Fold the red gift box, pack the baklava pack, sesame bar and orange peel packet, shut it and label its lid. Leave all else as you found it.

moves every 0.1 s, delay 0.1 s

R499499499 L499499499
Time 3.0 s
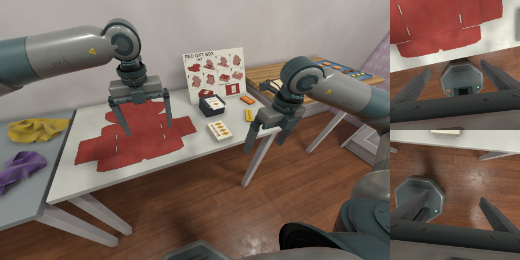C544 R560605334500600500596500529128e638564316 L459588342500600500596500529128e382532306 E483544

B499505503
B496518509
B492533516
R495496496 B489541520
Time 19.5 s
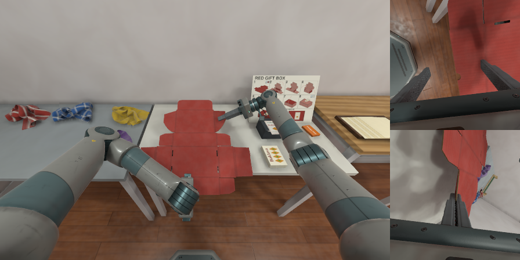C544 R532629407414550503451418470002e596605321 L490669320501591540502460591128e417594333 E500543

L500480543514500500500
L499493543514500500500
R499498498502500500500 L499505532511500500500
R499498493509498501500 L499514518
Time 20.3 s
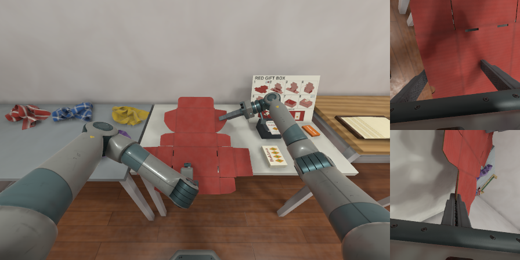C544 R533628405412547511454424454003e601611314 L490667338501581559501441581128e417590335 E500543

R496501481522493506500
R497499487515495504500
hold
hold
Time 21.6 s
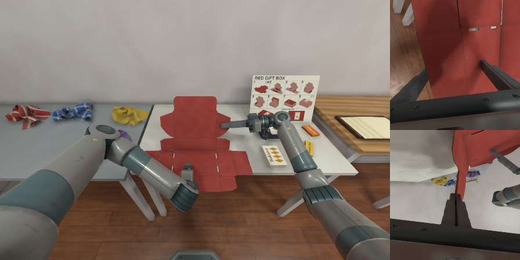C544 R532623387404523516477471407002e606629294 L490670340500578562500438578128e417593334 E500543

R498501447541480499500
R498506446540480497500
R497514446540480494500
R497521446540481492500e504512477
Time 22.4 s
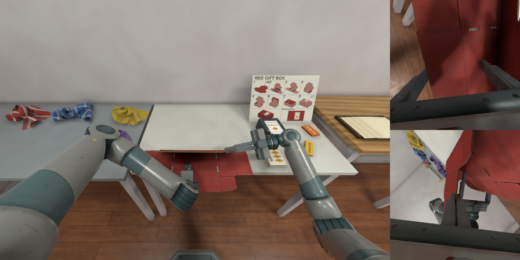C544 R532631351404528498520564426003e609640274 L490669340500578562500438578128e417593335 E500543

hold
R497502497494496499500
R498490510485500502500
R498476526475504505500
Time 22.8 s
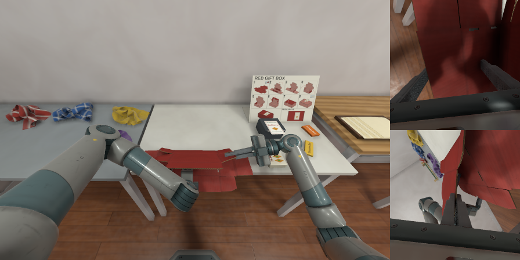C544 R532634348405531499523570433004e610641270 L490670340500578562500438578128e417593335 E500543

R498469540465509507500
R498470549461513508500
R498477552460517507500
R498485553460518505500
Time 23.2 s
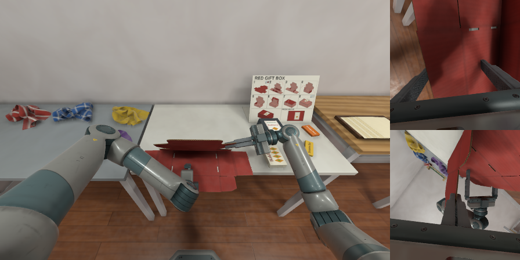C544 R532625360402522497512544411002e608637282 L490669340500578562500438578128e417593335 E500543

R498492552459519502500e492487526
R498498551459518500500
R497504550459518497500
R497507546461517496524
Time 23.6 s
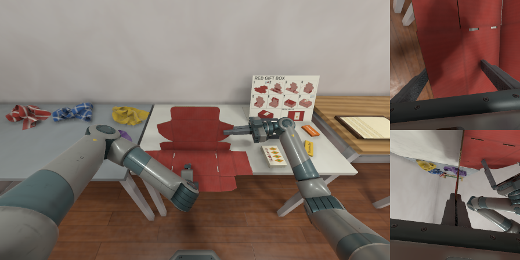C544 R533621378402517508491497400002e605632291 L490670340500578562500438578128e417593335 E500543

R498507532472512496500
hold
hold
R503499500500501499500
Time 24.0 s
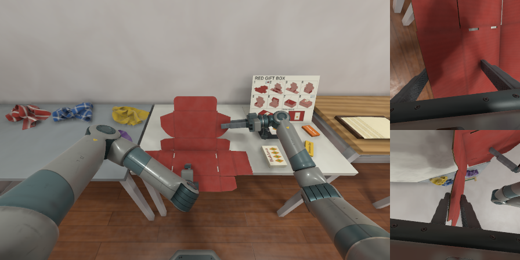C544 R532624390404524515476462410026e605627297 L490670340500578562500438578128e418593334 E500543

R519494497505499497500
R536490494512496494500
R542491493521491491500
R534497493527486488500
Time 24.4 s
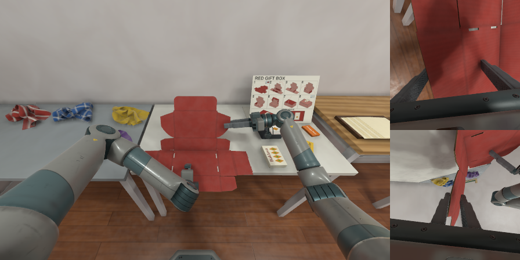C544 R538622389405527516476468408026e609625297 L490670340500578562500438578128e418593334 E500543

R521504495532482487500
R511510497534481486500
R505512498534480486500
R504513498534480485500e497492510
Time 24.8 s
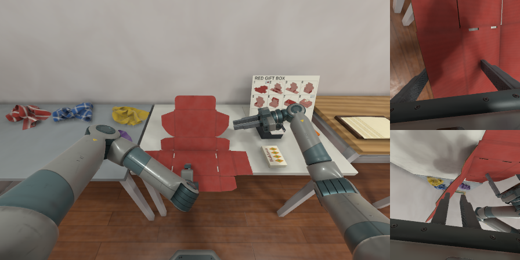C544 R548623387407537509493506400026e613620299 L490670340500578562500438578128e417593335 E500543

R504513498535480485500
R502517499535479486474
R500525503534477487500
R497535507532476487500
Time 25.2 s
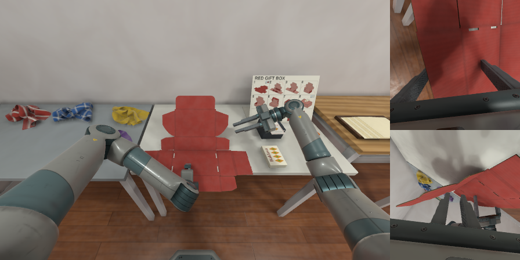C544 R549628387414550506521546414026e613617301 L490670340500578562500438578128e417593334 E500543

R494544510531474487500
R493546511529475488500
R495533508521482492500
hold
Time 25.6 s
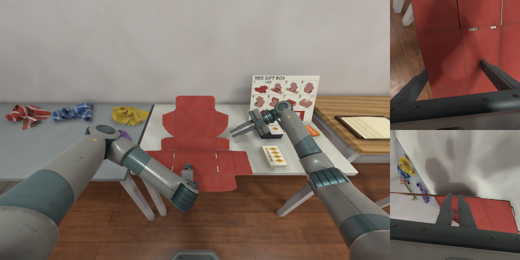C544 R548642390421561501552568448000e609616306 L490670340500578562500438578128e417593334 E500543

hold
hold
R500500500500501499500
hold
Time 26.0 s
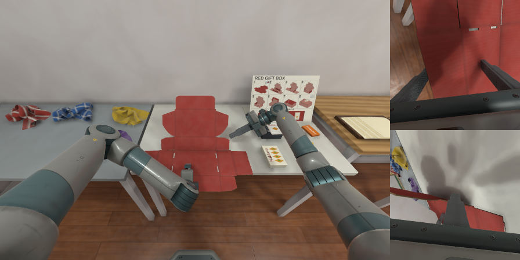C544 R547646391423564501558570459000e608616307 L490670340500578562500438578128e417593334 E500543

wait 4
R499499500
R499499501
hold
hold
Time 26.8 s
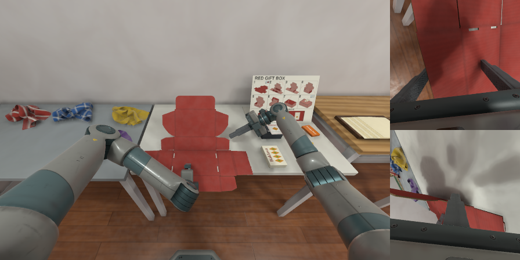C544 R548646391423564501558570458000e608616307 L490670340500578562500438578128e417593334 E500543

hold
R487513496501499500500
R477523491502499499500
R477519480504498497500e496520485
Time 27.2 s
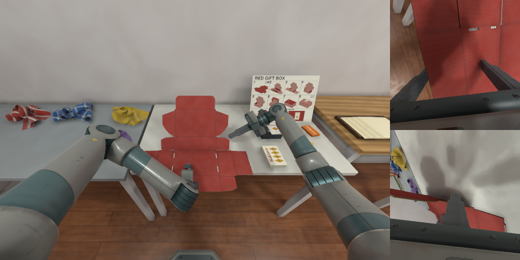C544 R545649391424564501558570459000e607616307 L490670340500578562500438578128e417593334 E500543

R487501472507497495500e509516479
R493488466510495493500e517511477
R490483465512494492500e517507480
R482483470513493491500
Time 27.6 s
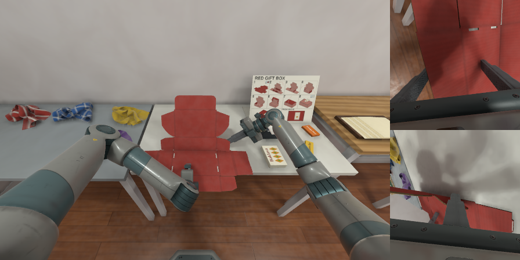C544 R540650381428569505565569468000e609622300 L490669340500578562500438578128e417593334 E500543

R473484476513493491500
R466489483513493491500
R462493490513492491500
R461499499514492491500
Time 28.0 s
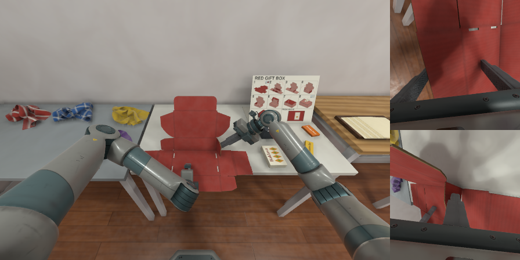C544 R531645374436576511575565485000e612624296 L490670340500578562500438578128e417593335 E500543

R464503504513492491500
R474504494506493494500e483503510
R486503480497493497500e491502504
R494503468491493499500e497502500
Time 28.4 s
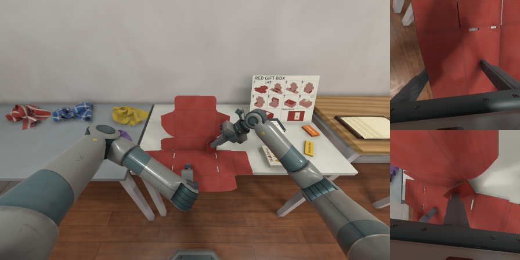C544 R520646373443581515582558499000e606624300 L490669340501578562500438578128e418593335 E500543

R493504466489493500500
R480512478492495500500
R466520493495497500500
R461526503
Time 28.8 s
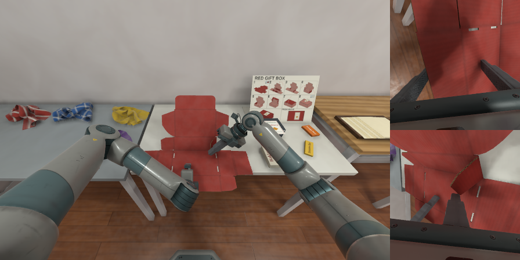C544 R515649363442582502582558499000e604625300 L490670340500578562500438578128e417593335 E500543

R466525506
R479521504
R491517502
R498510500
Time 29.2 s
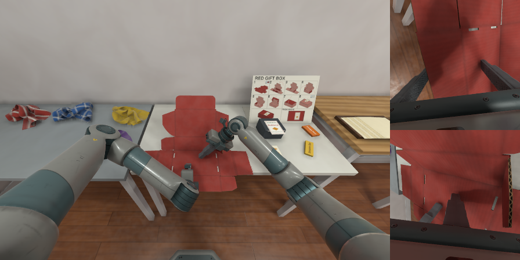C544 R505657365443582500582557499000e595628303 L490670340501578562500438578128e418593334 E500543

hold
hold
L501496490498501500460
L503485482501501500460
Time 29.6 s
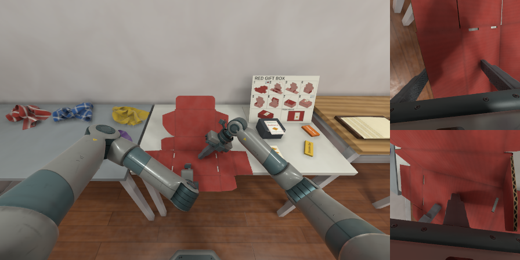C544 R504658365442582501582558499000e595629303 L490670340501578562500438578128e418593335 E500543

L504474476504501500460e523489508
L505471474505501500471e535477513
L503466485e535457518
L501465496e527447517
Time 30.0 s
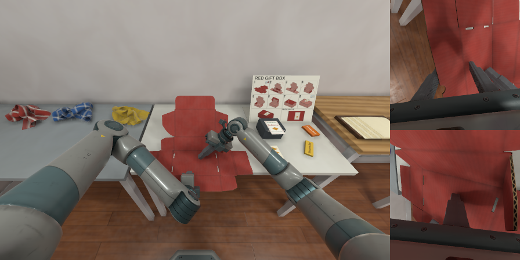C544 R504658365442582500582558499000e595629302 L492661333502575567501433575071e424590337 E500543

L500464507e511449513
L499465514e497455509
L500469522496500500500
L500475530492500500500
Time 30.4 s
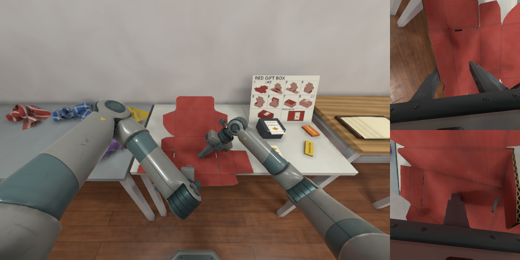C544 R504657365442581501581558499000e595629302 L492649335501575566501434575071e430573342 E500543

L500484536487499500500
L501492539485499500500e461476496
L501502540487500499500e467491494
L501511539491500499500e477502495
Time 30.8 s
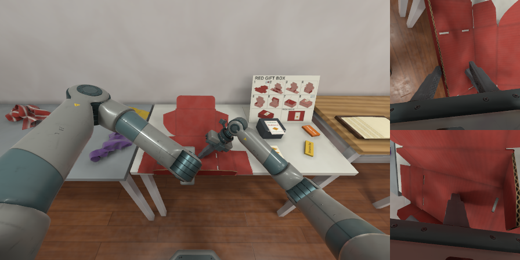C544 R504658365442581502581558499000e595629302 L492644346500585553502447585071e420561342 E500543

L500520533e487508497
L500524526
L500518515
L500511508
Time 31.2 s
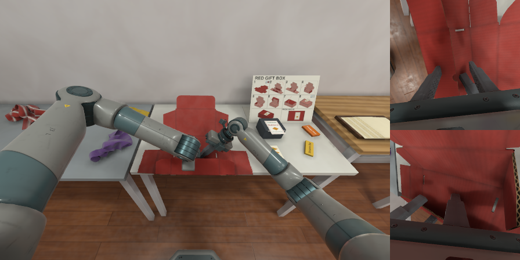C544 R505658366442582502582558499000e595629302 L492649356501588547502453588071e414561341 E500543

L499501500
L499490490
L499484477505500500500
L499484467
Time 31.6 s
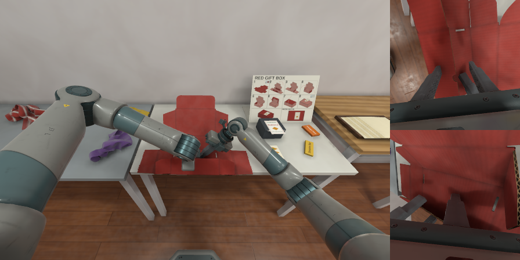C544 R504658365442581501581558499000e595629302 L492647354501588547501453588071e413561340 E500543

L499495464496500500500
L497507467485499500500
L496516471477499500500e488501497
L496518475475500500460
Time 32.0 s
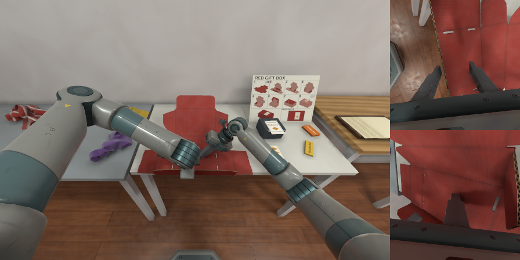C544 R504658365442581501581558499000e595629302 L491646343500592540501460592070e414561341 E500543

L498514483482500500460
L500509491490500499460
L500504497497500499468
hold
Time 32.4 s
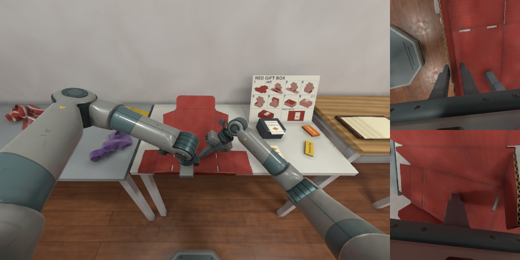C544 R504658365442582501582558499000e595629302 L491651337500598521501479598010e411562340 E500543

hold
hold
hold
hold
R505483499e500495505
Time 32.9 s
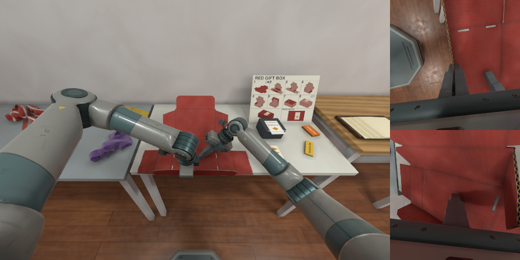C544 R504658365442581501581558499000e595629302 L491651338501598522501478598003e411562340 E500543

R512463499e506488509 L499501499
R523450496 L499501506501500500500
R534452492 L499502515503500500500
R542458489 L499502522505500500500
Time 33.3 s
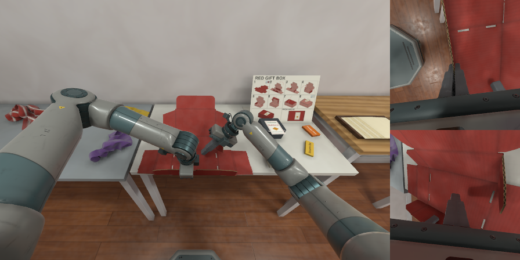C544 R510646364443582501582557499000e597626303 L491651338501598522502478598003e411562339 E500543

R547463486501500500500 L499502525506500500500
R548473481506500500500e541491477 L499502526507500500500
R549484474512500500500e547499461 L499502526507499500500
R547500467519500500500e552507440 L500502525506500500500
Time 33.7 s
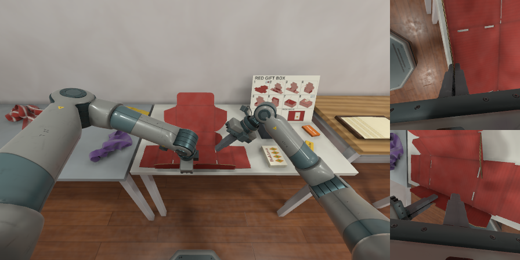C544 R526634358443582505582557501000e611620300 L491652347501596528502472596003e410562339 E500543

R542513463523500500500e553510424 L500502523506500500500
R529528465522499500500e541514421 L500502517
R515538472518499499500e524517429
R501543487511499499500
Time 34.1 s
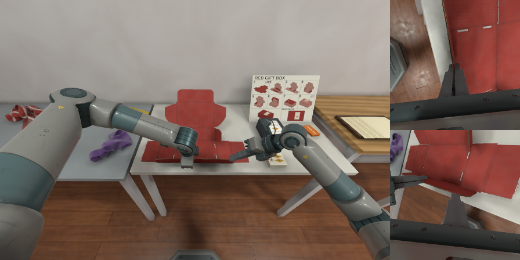C544 R539640347443578526582555516000e628623276 L491652355501594534502466594003e410562340 E500543

R493540499 L498501501
R492527504501500500500
R495513503
hold
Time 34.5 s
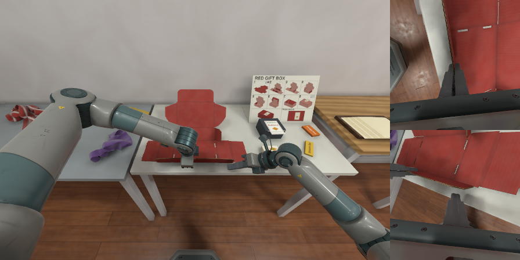C544 R538653345443576531582553520000e629629263 L491652355501594534502466594003e410562339 E500543

hold
hold
R502494512498501500500
R504489526496501499500
R502486536492501499500
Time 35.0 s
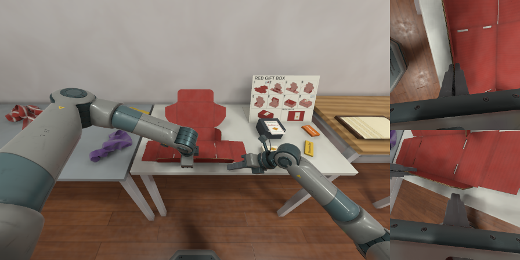C544 R539653346443576531582553520000e628629264 L491652355501594534502466594003e410562340 E500543

R495486537489500498500
R485486534487500498500
R476487529487501498500e464493556
R467490521487501498500e460496550
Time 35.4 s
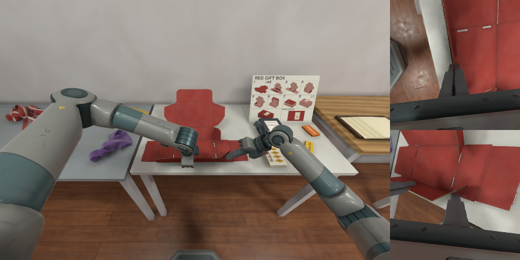C544 R538649359444580521583554513000e622625281 L491652355500594534500466594003e410562339 E500543

R462494512487501498500e459497544
R460498501487501498500e461498536
R465501493487501498500
R493501492491500499500 L499501498500501500500
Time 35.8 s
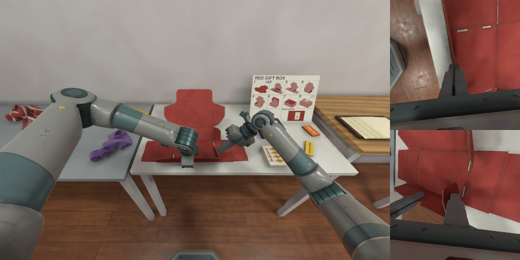C544 R526646365446584508584554503000e609624298 L491652355500594534501466594003e410562339 E500543

R525500495496500499500
R549496494504501497500 L500501499
R554493490511502493500e540493472
R548491484518503489500
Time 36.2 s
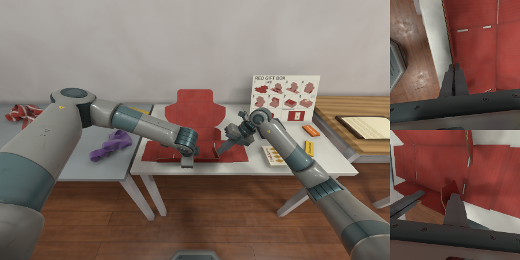C544 R530646363448586502586552499000e611622298 L491652355501594534501466594003e410562339 E500543

R539490480522504485500
R529495478525505483500 L498498499500500496500
R519503479526505483500 L496495499500500492500
R506516482526505483500 L495492499500500488500
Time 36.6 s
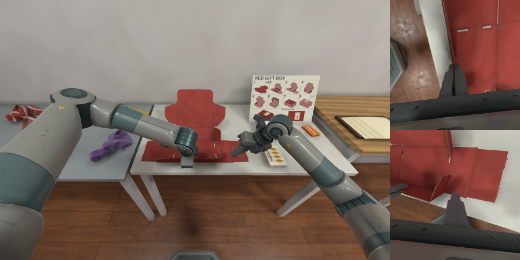C544 R545644357464589527593536506000e625620285 L491652355501594534501466594003e409562339 E500543

R496523485524505484500 L494491499500500487500
R493519490517503489500e488525481 L495491499499500486500
R495509497e491515490 L495491499499500486500
R499506509e494506500 L497494499499500489500
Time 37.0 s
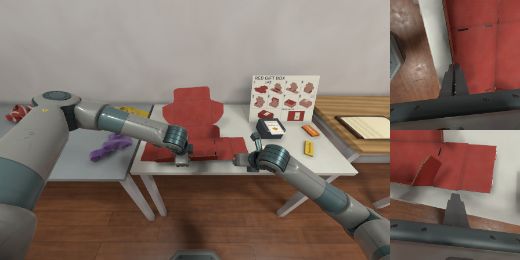C544 R546651351482583553598516508000e625627275 L489649355513593534497466594003e399563336 E500543

R500509520
R500513528
R500512528 L500501499500499498500
R500508519 L501504499500499501500
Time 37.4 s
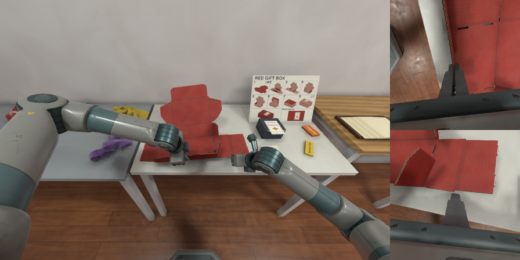C544 R546654357484582555599514508000e623628276 L488647355520592534495466594003e393563333 E500543

R500502509 L503507498500500506500
R500498503500499502500 L505509496499501509500
R499495503499497505500 L505509497499502511500e532496512
R499493503498496507500 L505509497499502512500e536493513
